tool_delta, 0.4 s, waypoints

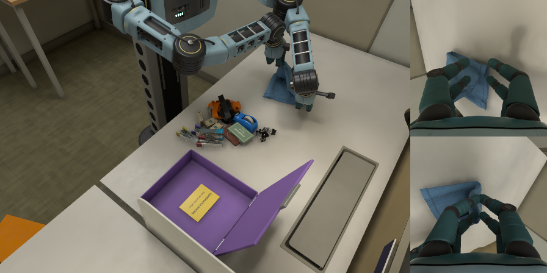R 282 686 968, 30 86 41, 34 -50 80, 0, tips 19 -3 132, 19 6 133, -19 8 132, -19 -8 132. L 384 752 816, 35 78 52, -30 62 -73, 30, tips 19 23 131, 19 -23 131, -19 -23 131, -19 23 131. Base. Camera 1563, 0 77 64, 100 0 0

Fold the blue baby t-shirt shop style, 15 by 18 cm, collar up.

R500500500500500500501t500521488i500467478m500469480r500531480 L484498507500499501500t500500499i500500500m500500500r500500500 B500500500
